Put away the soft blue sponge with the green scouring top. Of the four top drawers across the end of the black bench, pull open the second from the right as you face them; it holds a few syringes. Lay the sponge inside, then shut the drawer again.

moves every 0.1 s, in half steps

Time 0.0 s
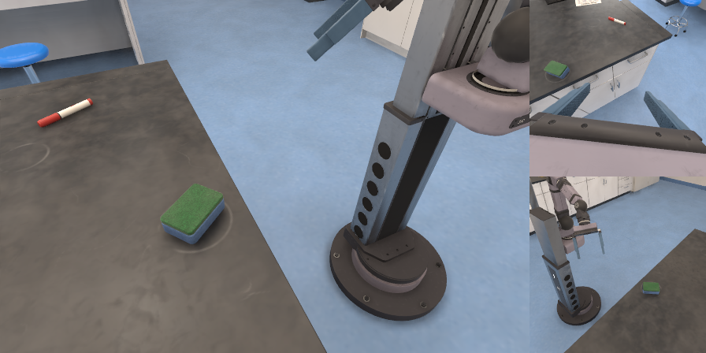C543 R525553402432573507522511597128e643480418

R500500500500500500489
R496506495498502501500
R490518487492506501479
R482532475486512504500
R474546466480518505489
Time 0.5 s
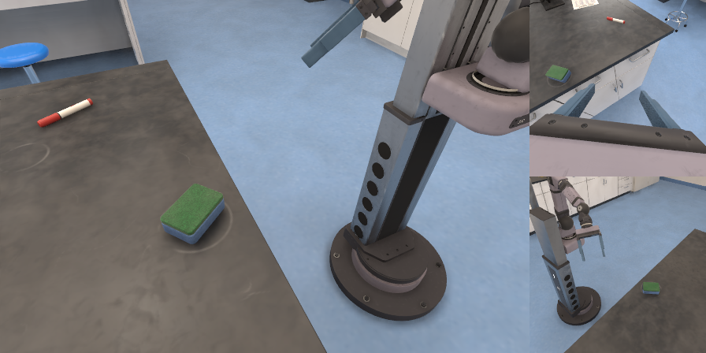C543 R522558399431572507529518594095e640479417

R468556458476520506500
R465560452475520507500
R467562451472522506489
R465560452472522506500
R465560452472522506489
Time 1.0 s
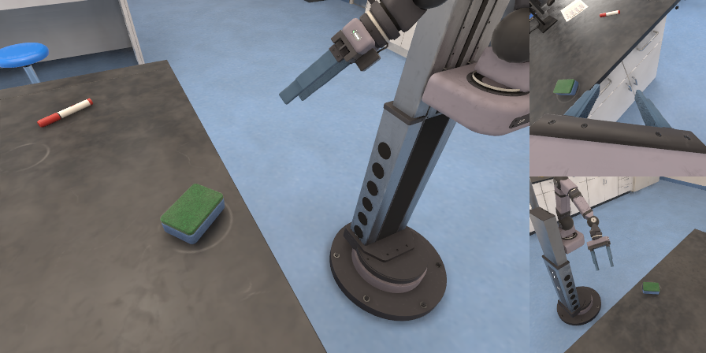C543 R512574387428570505545541580073e622481409

R465562452470522507500
R463564451468524508488
R462566449468524508500
R462566449468524506489
R462564449468522506500
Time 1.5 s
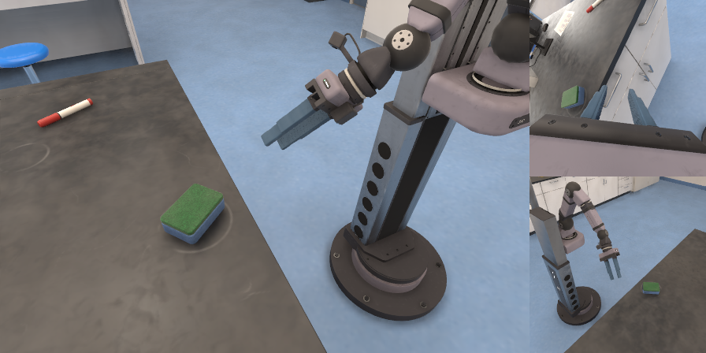C543 R502593373425567502557562554050e603489398

R463562451468522506500
R466558454471522504500
R470550459476518504500
R476536471480512505500
R485522482486508502500
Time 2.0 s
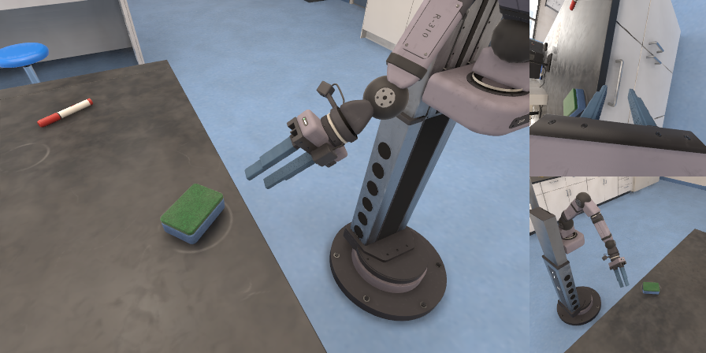C543 R494606363423564500561574529050e590501388

R493510494
R499502498
hold
hold
R488510503500500500476
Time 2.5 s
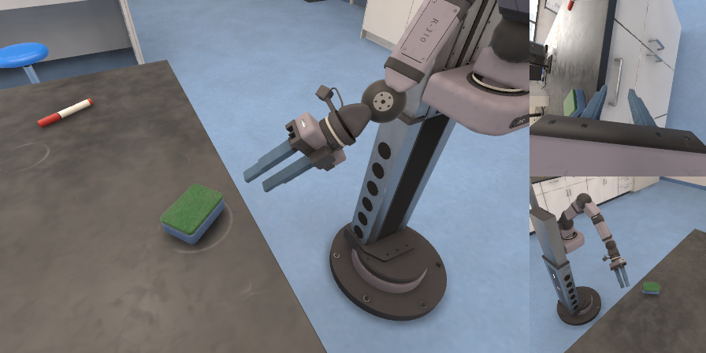C543 R494607363423564499561574527050e589502387

R474522505500500500470
R464530508
R461532507
R467528504
R474522501
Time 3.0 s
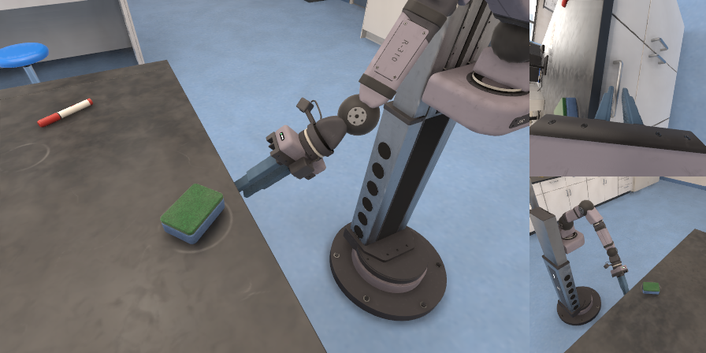C543 R485614364423564499561574527020e582509387

R478516501
R482514499
R491510500
hold
R500500500
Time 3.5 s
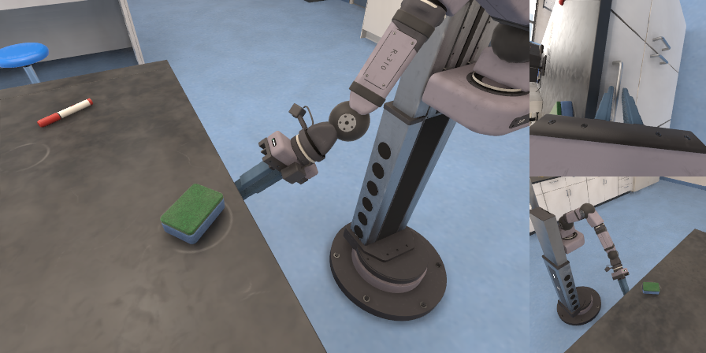C543 R482617364423564499561574527020e580513386

R500498500500500500480
hold
hold
hold
R503502501
R513502505
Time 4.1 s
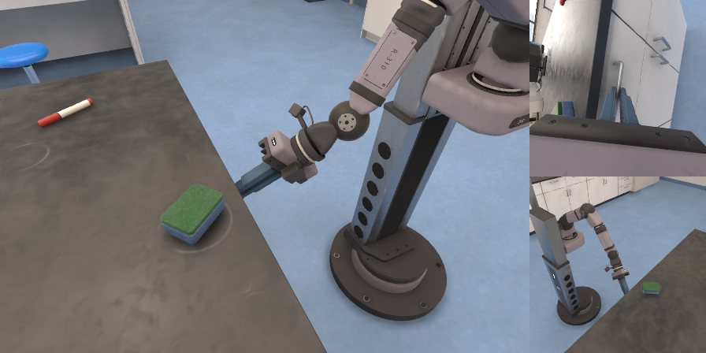C543 R482617364423564499561574527010e580513386

R527502512
R550502523504500494500
R569502530509500485500
R581502538512500477500
R589504541513500475500
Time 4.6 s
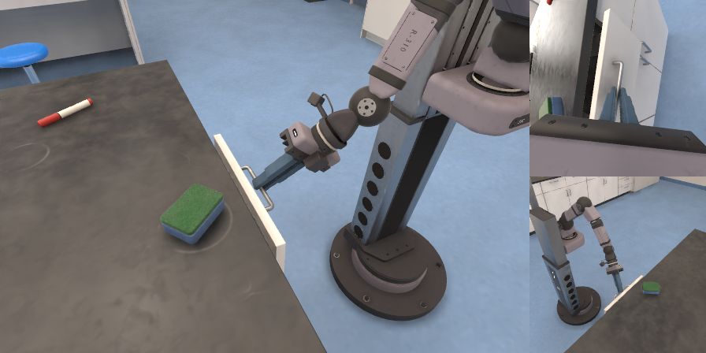C543 R497617371431572503569565531010e585505389

R595504545513500475500
R595504545513500475500
R595504545513500475500
R596506547513500475500
R594506548513500475500
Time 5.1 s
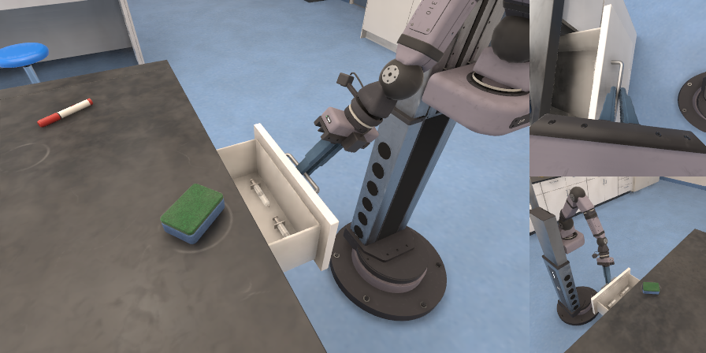C543 R523617382448585510582545536010e596494394

R589506546513500476500
R577506540512500479500
R567506536511500482500
R545506528509500487500
R529506520507500490500
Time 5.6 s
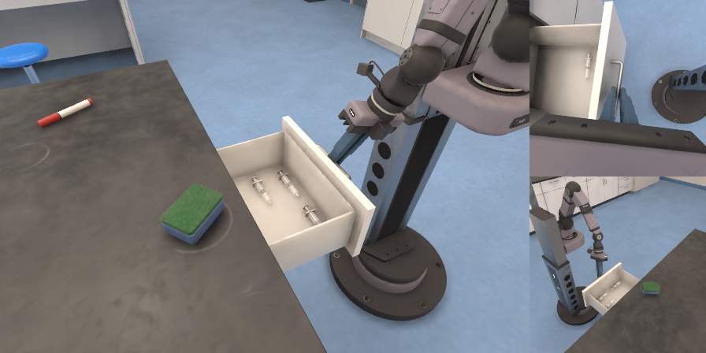C543 R540617390462591516587530539010e604488398

R514506511
hold
R501506506
hold
R500500500500500500500
hold
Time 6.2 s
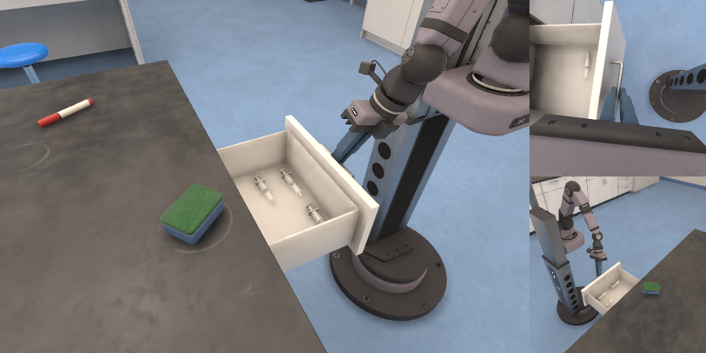C543 R542617390463591516588529539010e605488398

hold
hold
R497500499500500500514
R497500499500500500512
hold
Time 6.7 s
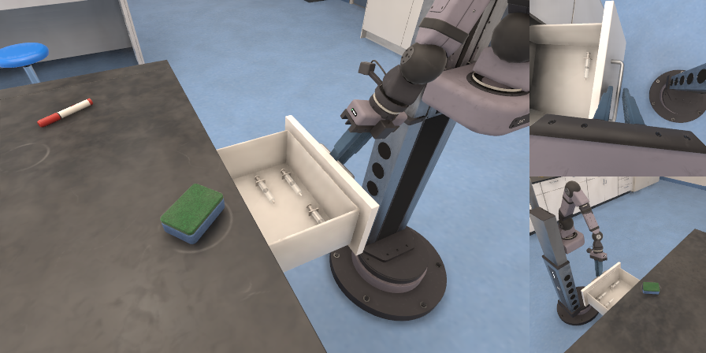C543 R541617390463591516588529539022e604488398

hold
hold
R504490500502500499500
R509478500
R513454494500502500500
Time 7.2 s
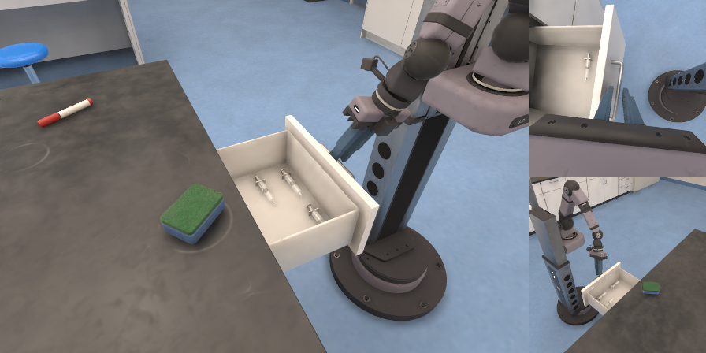C543 R543614390463591517588528539022e606487399

R509430487494506501500
R494422476484512503500
R472428473476518504500
R455440468471522504500
R446450463470522502540
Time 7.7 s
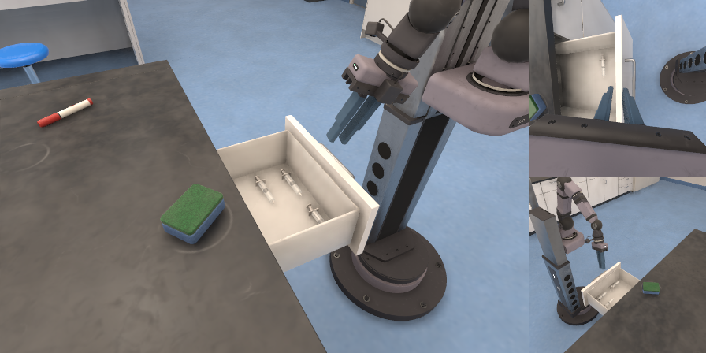C543 R537595383462592505591537519022e617482406

R442460460470522501540
R437468458470522501540
R433474454470520501538
R429480451470520501500
R427484450471522498500
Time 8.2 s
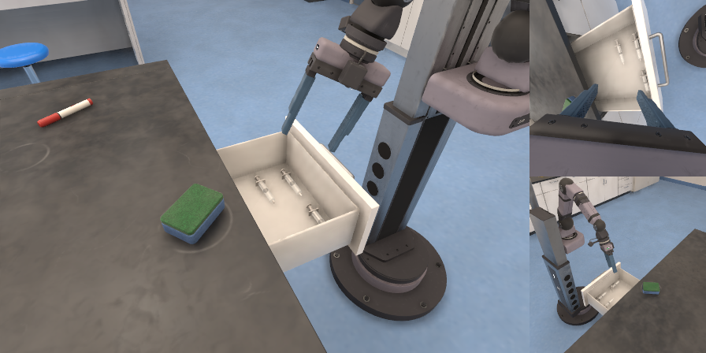C543 R521587372461591488592539493092e610485405

R425488451470522496500
R426490448470520496500
R424490449470520496500
R424490449470520496500
R423490447469520494500
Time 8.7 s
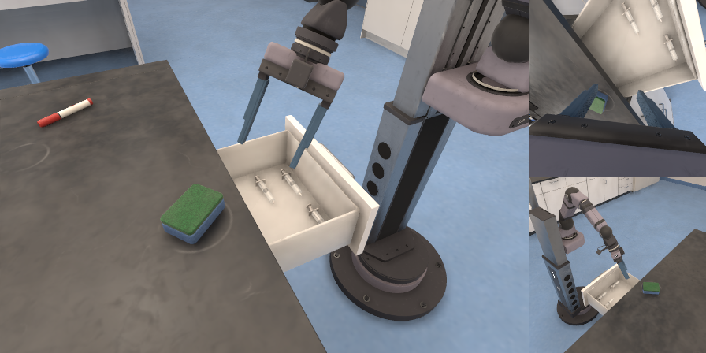C543 R498584357461587469589527463092e594493401

R424490449468520492500
R424490449470518492500
R430492453472516491500
R439492457474516492500
R454492470480512496500
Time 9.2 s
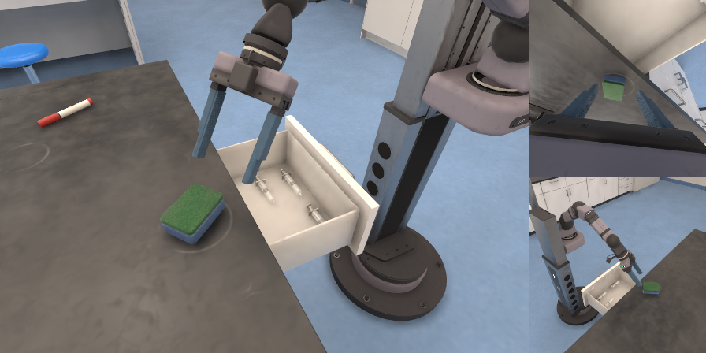C543 R481582345462581455584509446092e579508398

R469494479488508497500
R484498490493504499500
hold
hold
R500498500
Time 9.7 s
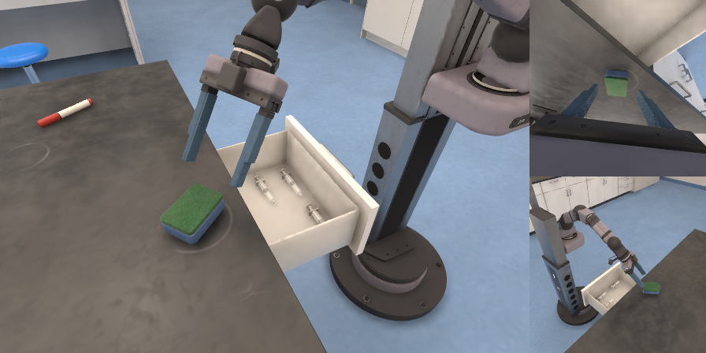C543 R476581342462579452582505443092e576512397

R499500498
R495508494
R490520487500502500500
R481534478
R473544470500504500500
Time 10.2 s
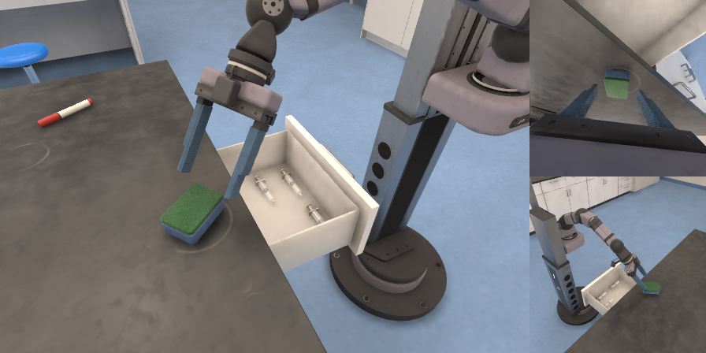C543 R473586339461579452581504442092e573516396

R473544470500504500500
R480536476500504500484
R485526482
R488520488
R492512493
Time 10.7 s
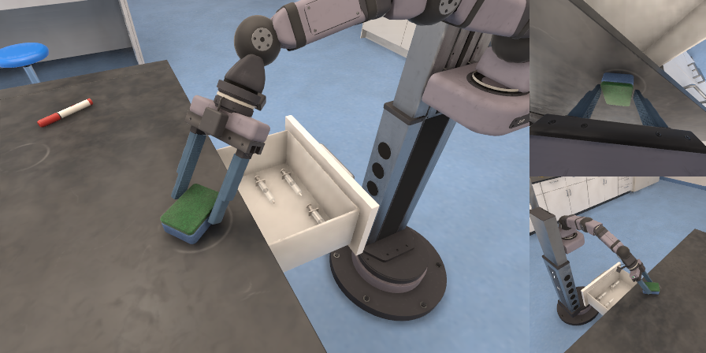C543 R469594334461579453580504440076e569529392

hold
hold
R500500500500500500472
hold
hold
hold
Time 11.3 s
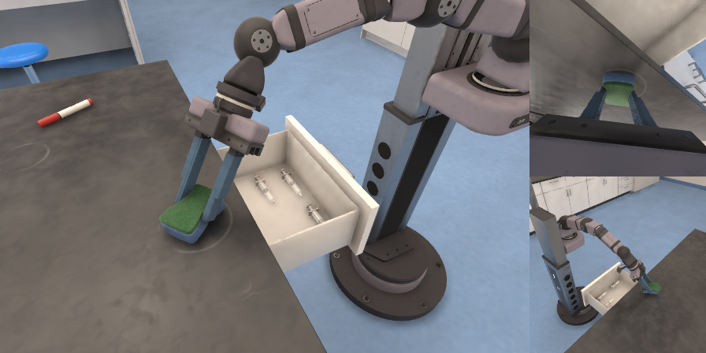C543 R469594333460579453580504440050e568530391

hold
hold
R503486503
R510470507
R523452516500496500500
R540444526500490500500
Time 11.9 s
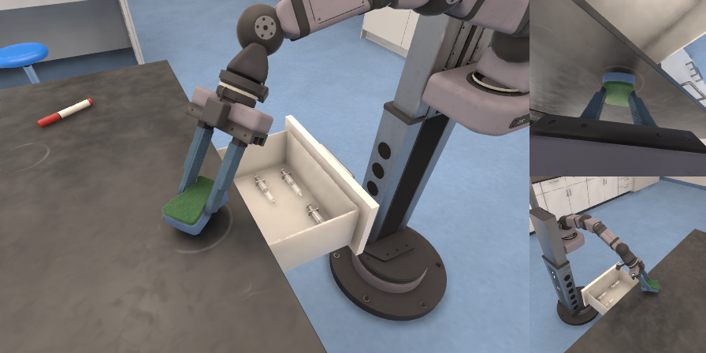C543 R471589335461579453581504441050e571523393

R562456540501482497500
R581478549502474495500
R589496556502468495500
R591506555500466496500
R585522552498464496500
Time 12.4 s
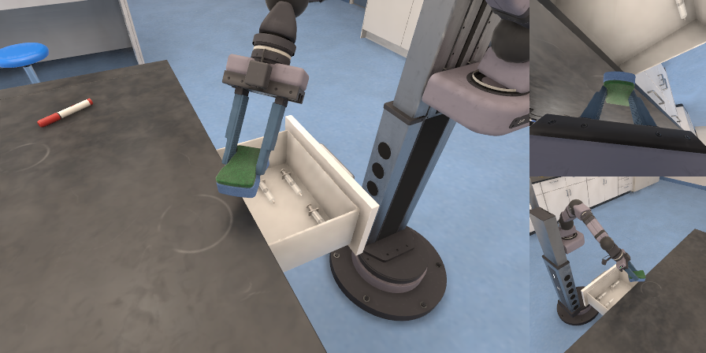C543 R489583346472580446591503458050e581504402

R574540543498464495500
R556556532498468495500
R537560518498472496500
R519552509499480498500
R509536505499488498500
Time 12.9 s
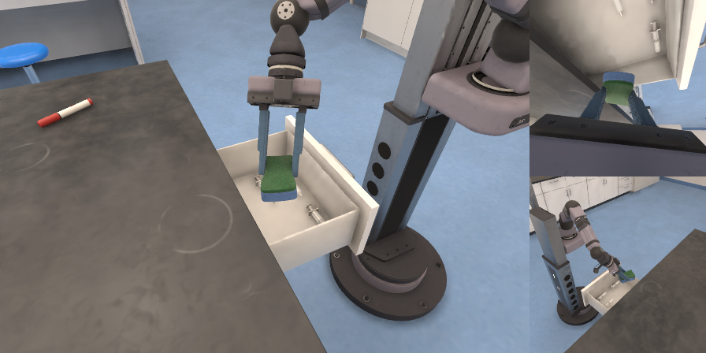C543 R505595355491579439599501486050e579506407

R503518503499494498500
hold
hold
hold
R499516498
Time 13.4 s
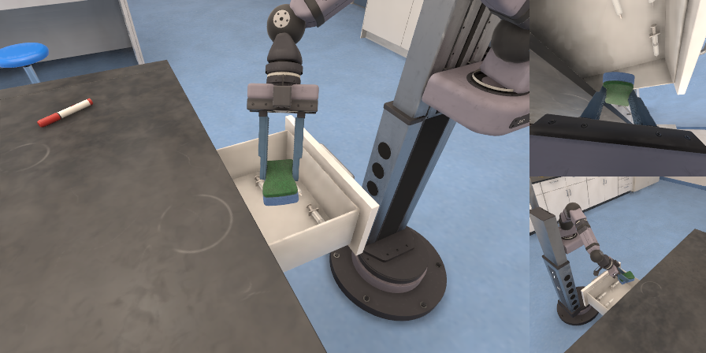C543 R505598355493579439599500489050e577508407

R499536498
R499562498
R497580499
R497596497
R497600497
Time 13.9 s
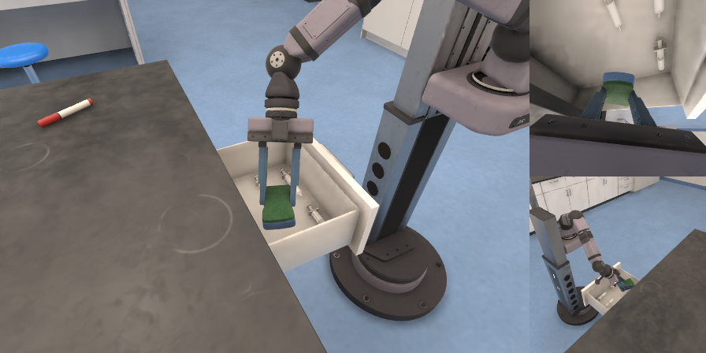C543 R505619355494579439599499489050e571516406

R497592499
R497576499
R497556499
R500538500
R500528500
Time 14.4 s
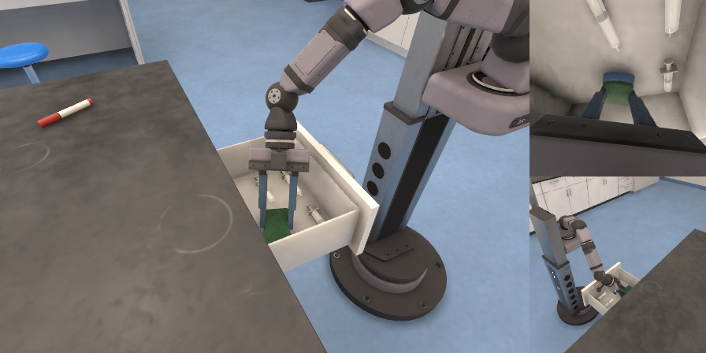C543 R504635355494579439599500489050e566528405

R498522501500500500524
R500514500
hold
hold
hold
hold
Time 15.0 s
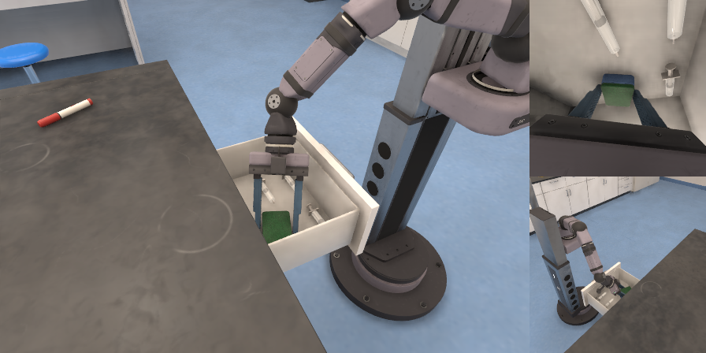C543 R504638355494579439599500489074e565531405

R500484500
R500466500
R501442502501500502500
R507426506502498504460
R519412513507494506460
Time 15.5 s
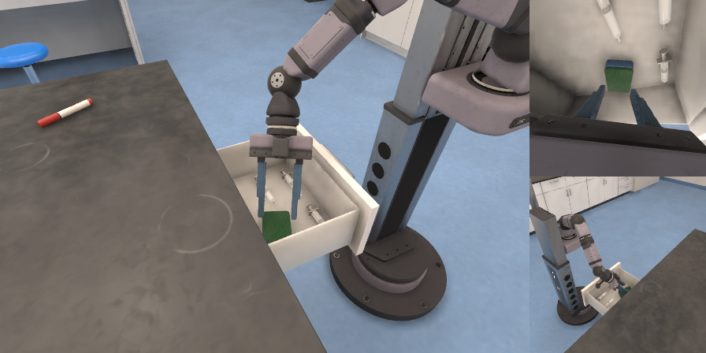C543 R505626355493579439599501490060e568522406

R535408524513492509460
R547408531518490511481
R559416539522488514500
R569428546522486514500
R578442550524484513500
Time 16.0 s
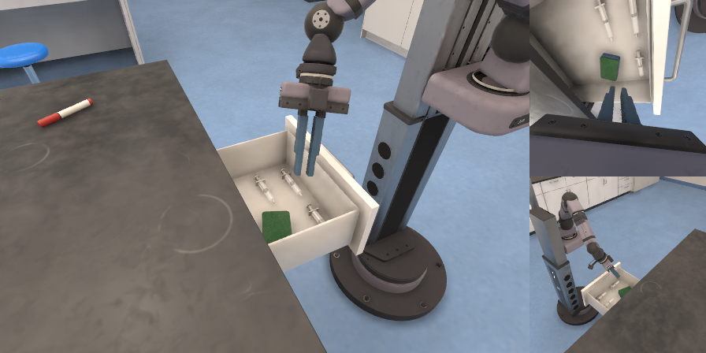C543 R518603364488587452599514500014e588497408

R586462555524484513500
R593480559523484512500
R596494562524484509500
R593504561524484509500
R587526557526482510500
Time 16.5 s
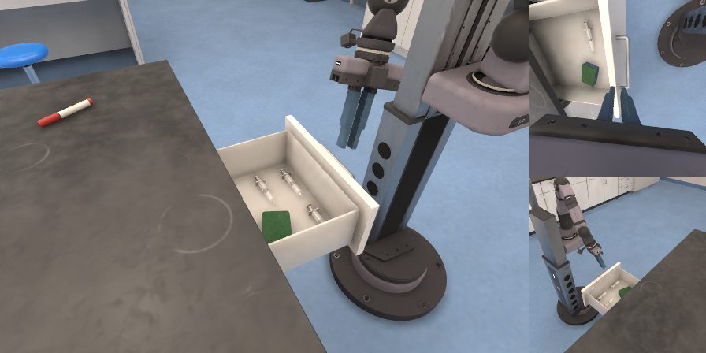C543 R545598381482594471595525520014e613483411

R578550550529480511500
R551576534528482509500
R522588519525484506500
R495578504517488503500
R480556496512492503500
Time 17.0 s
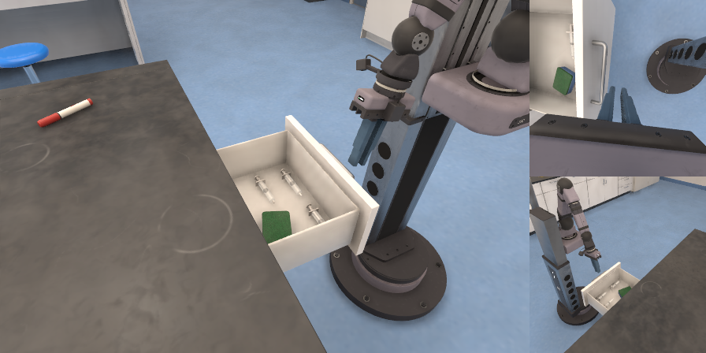C543 R553618387479597488589524538014e609484408

R468530488
R456512480
R443504475
R426500468501500502500
R412500461
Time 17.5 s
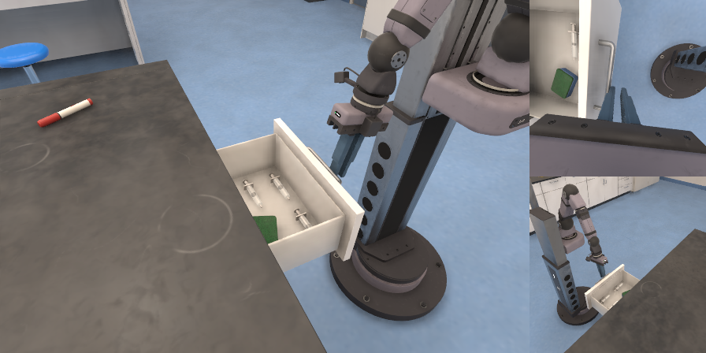C543 R539621381479597491589523540014e598490403

R403498456
R399498456
R399498456
R401498457
R401498457
